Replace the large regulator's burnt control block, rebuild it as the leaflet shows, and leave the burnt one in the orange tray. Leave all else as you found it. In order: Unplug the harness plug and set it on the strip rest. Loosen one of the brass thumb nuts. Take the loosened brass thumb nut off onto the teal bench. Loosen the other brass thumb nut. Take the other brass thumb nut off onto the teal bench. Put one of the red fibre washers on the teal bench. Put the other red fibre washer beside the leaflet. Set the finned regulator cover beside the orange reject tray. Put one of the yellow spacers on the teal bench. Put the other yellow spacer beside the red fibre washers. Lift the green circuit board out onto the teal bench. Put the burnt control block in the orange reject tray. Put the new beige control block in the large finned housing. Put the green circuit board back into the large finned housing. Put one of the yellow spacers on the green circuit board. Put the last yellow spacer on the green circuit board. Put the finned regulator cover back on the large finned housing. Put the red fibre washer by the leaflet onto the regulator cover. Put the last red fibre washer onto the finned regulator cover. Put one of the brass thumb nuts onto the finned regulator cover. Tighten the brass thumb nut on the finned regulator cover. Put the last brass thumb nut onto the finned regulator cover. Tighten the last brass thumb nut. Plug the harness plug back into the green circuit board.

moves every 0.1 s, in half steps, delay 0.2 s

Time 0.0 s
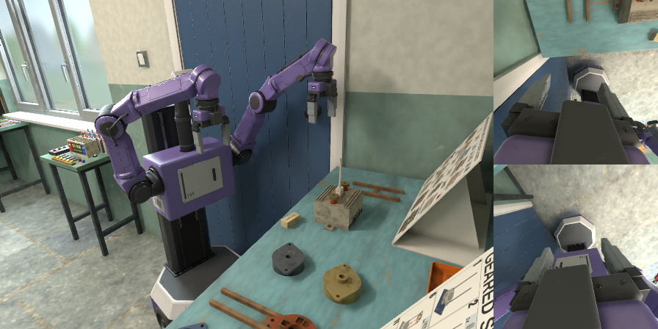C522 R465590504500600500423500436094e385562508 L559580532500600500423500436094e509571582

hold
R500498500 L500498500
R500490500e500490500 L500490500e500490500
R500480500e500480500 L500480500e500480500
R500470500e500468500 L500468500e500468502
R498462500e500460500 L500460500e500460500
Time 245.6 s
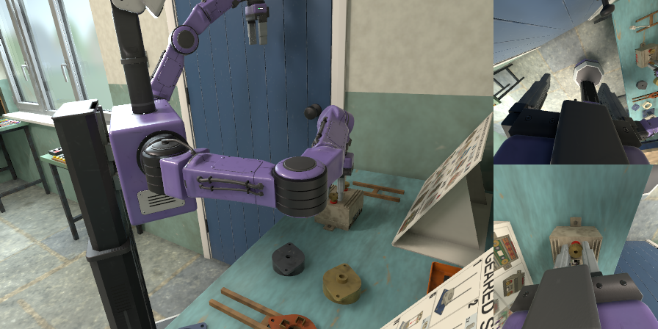C522 R552618457500600500414500550026e518568380 L508516578500600500534500406094e444507548

R500500500500636500500
R498500500500636500500
R498500500500636500500e498476500
R498500502500634500500
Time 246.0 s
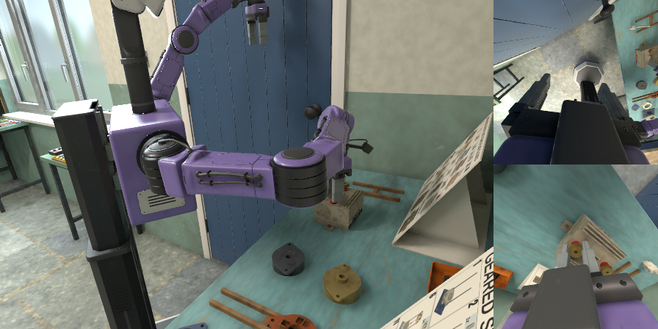C522 R552618457500600500486500599026e518564380 L508516577500600500534500406094e444506547

R498500502500634500500e498482500
R500500502500634500500
R500500502500636500500
R500500502500636500500e497472504
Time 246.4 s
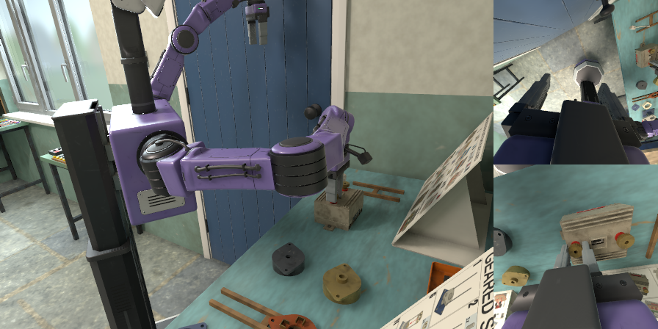C522 R552618457500600500568500573026e517559380 L508516577500600500534500406094e444506547

R500500502500636500500
R500500502500634500500e497476506
R500500502500634500500
R502500502500634500500e497474508
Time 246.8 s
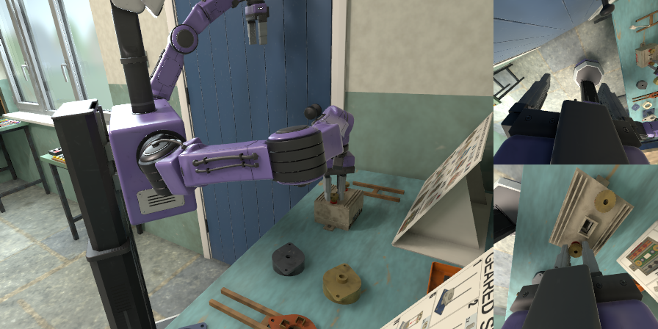C522 R551618457500600500600500492026e517554381 L508516577500600500534500406094e444506547

R502500502500636500500
R502500502500636500500e496472510
R502500502500636500500
R502500502500634500500e494470511
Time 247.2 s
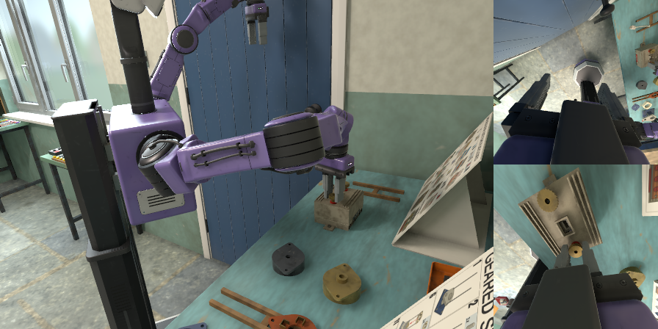C522 R551618457500600500556500417026e516548382 L508516577500600500534500406094e444506547

R502500502500634500500
R502500502500634500500e492466515
R502500500500628500500
R502500500500586500500
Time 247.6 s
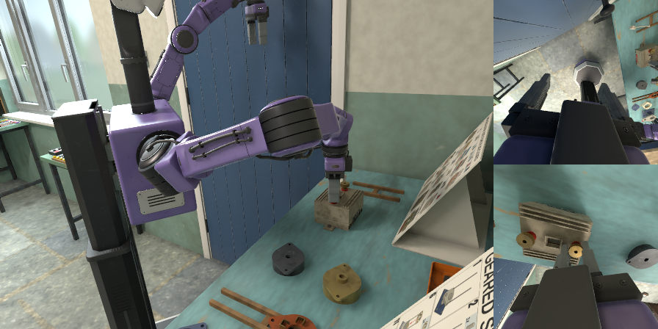C522 R551618457500600500471500404026e515542384 L508516577500600500535500406094e444506547

Re497492504
R502500500500508500500
hold
hold
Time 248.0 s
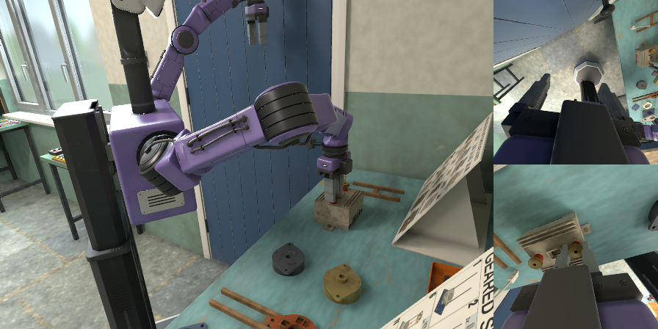C522 R551618457500600500429500429026e513537387 L508516578500600500534500406094e444507548

R502500500500450500515
R502500500500400500506e508528487
R500500500500370500500
R500500500500366500500e509538483
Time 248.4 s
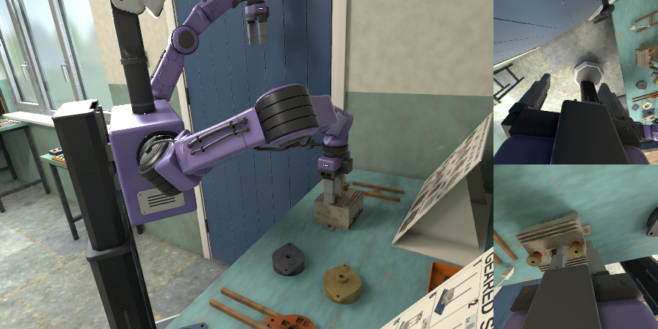C522 R552618457500600500443500418041e513538386 L508516578500600500534500406094e444507548

R500500500500364500500
R500500500500364500500e508536489
R500500500500364500500
R500500500500366500500e506534491
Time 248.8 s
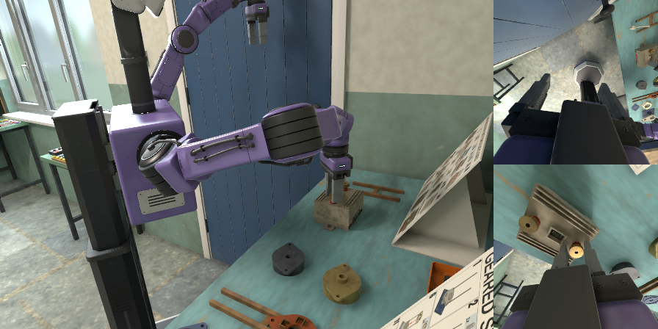C522 R552618457500600500528500404032e515545383 L508516577500600500534500406094e444506547

R500500500500366500500
R500500500500366498500e504532490
R500500500500364498500
R498500500500364500500e505530497
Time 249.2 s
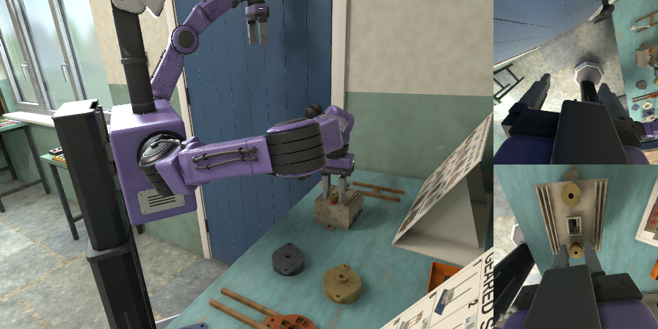C522 R552618457500600500592500462032e516551382 L508516577500600500534500406094e444506548

R498500500498366500500
R500500500500366500500e503528496
R500500500500366500500
R500500500500364500500e503528496
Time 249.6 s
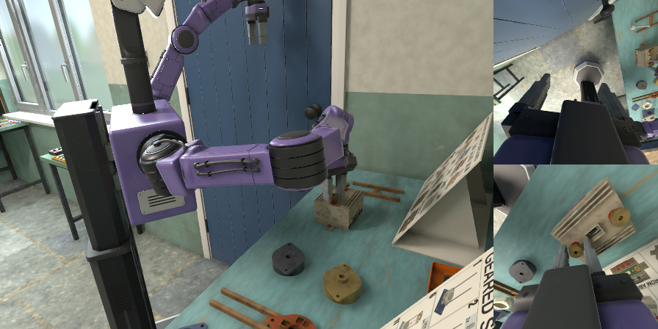C522 R551618457500600500587500548032e517556381 L508516578500600500534500406094e444506547

R500500500500364498500
R500500500500366500500e502528498
R500500500500366500500
R500500500500366500500
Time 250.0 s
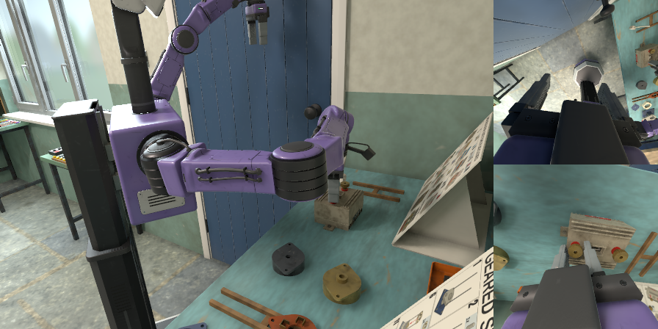C522 R552618457500600500516500599032e517561380 L508516578500600500534500406094e444506547

R500500500500364500500e500526498
R500500500500364500500
R500500500500366500500e500530500
R500500500500374500500
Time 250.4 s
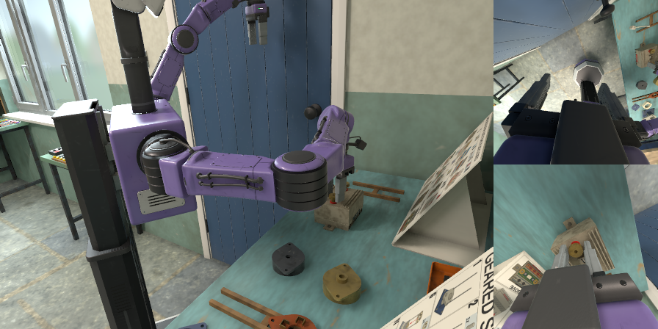C522 R552618457500600500433500574032e518565380 L508516578500600500534500406094e444506547

R498502500500414500500
R500500500500468500468
R500500500500538500500
R500498500500588500500e500486498
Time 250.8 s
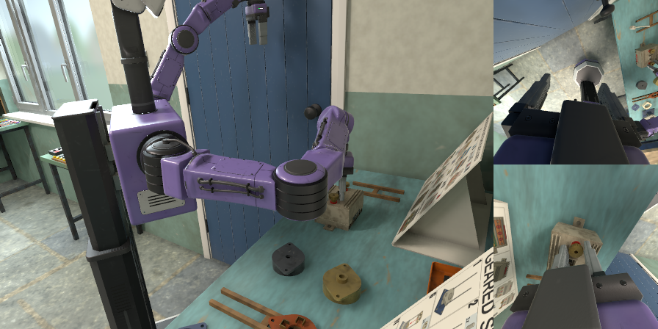C522 R551618457500600500401500514032e518570380 L508516578500600500534500406094e444506547

R500498500500616500500
R500498500500624500500
R500498500500624500500e498478498
R500498500500624500500
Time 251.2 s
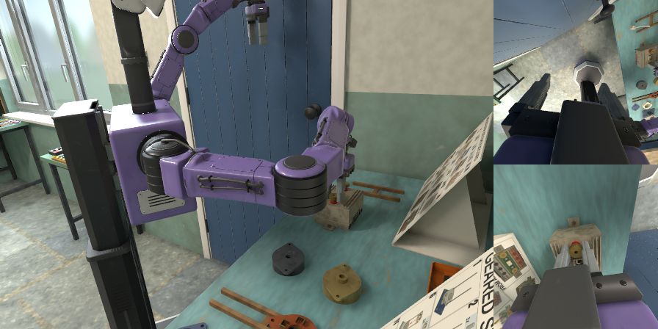C522 R552618457500600500423500564026e518568380 L508516578500600500534500406094e444506547

R500498500500624500500
R500498500500624500500e498480500
R500498502500624500500
R500498502500624500500
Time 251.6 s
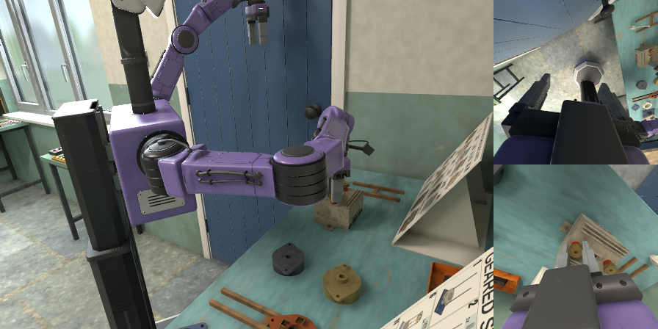C522 R552618457500600500495500600026e517563380 L508516577500600500534500406094e444506548

R500498502500622500500e498478500
R500498502500622500500
R500498502500624500500
R500498502500624500500e497476504
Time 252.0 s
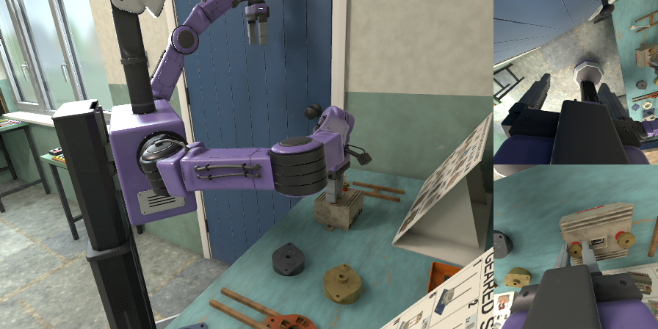C522 R552618457500600500570500572026e517559380 L508516577500600500534500406094e444507548

R500498502500624500500
R500498502500616500500e497480504
R500498502500578500500
hold
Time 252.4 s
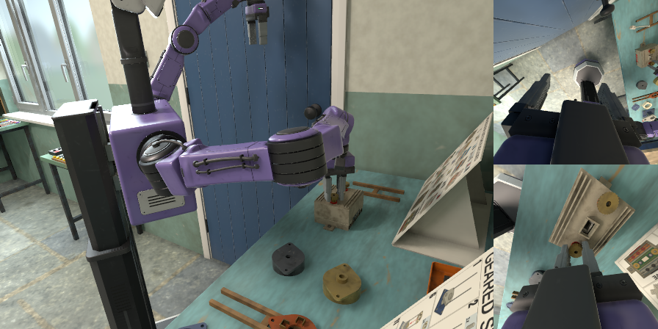C522 R551618457500600500600500498026e517554381 L508516577500600500534500406094e444506548

R502498502500508500500
hold
hold
R502498502500524500500
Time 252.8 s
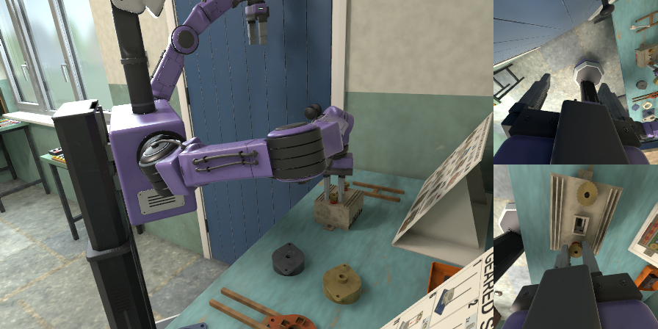C522 R551618457500600500596500473026e516552381 L508516577500600500534500406094e444507548

R502498502500550500500
R502498502500568500500e498486502
R502498502500570500500
R502498502500570500500
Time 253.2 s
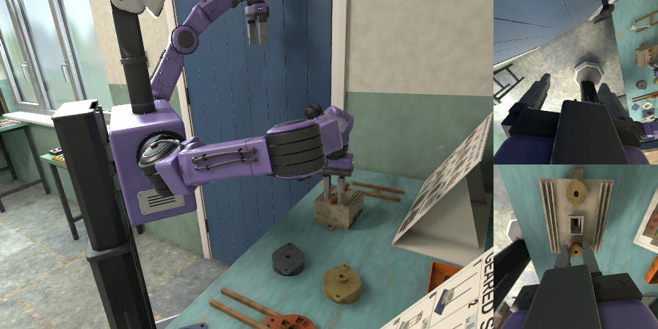C522 R551618457500600500589500454026e516551381 L508516577500600500534500406094e444507548

R502498502500570500500e499486506
R502498502500572500500
R502498502500572500500
R500498500500572500500
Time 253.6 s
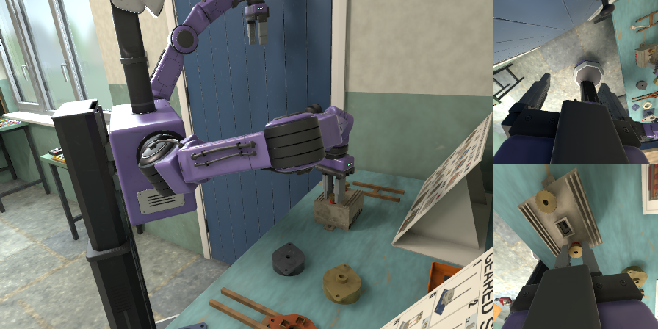C522 R551618457500600500559500419026e516548382 L508516577500600500534500406094e444506547

R498498500500570500500e497486506
R498498500500570500500
R498498502500570500500
R498498502500556500500
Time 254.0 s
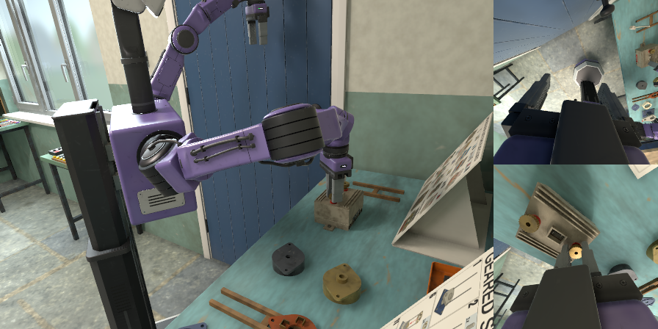C522 R552618457500600500516500401024e515545383 L508516578500600500535500406094e444506547

R500500500500492500500
hold
R500500500
hold
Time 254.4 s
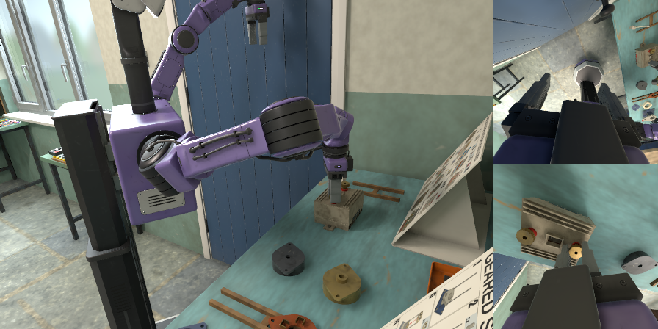C522 R552618457500600500497500400024e515542384 L508516578500600500534500406094e444506548

hold
R500500500500496500515
R500500500500496500512
R500500500500498500500
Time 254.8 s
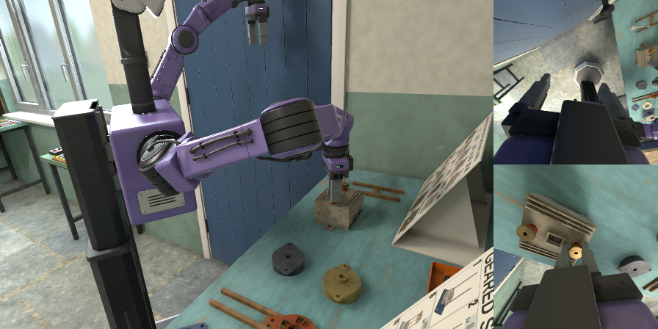C522 R552618457500600500501500400027e515543384 L508516578500600500534500406094e444506548

hold
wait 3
R500474500500496500500e497498495
R499450504500492500496e494490497
R501446520500490500500
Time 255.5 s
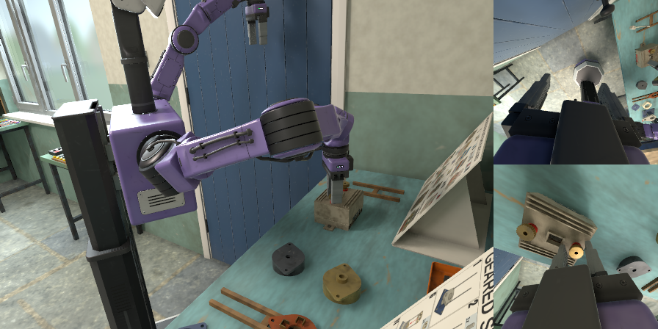C522 R552618457500600500502500400036e515543384 L508516578500600500534500406094e444506547

R505460543500488500500
R513480575500486500500
R516496602500484500500e528498593
R518504618500482500500e527508610
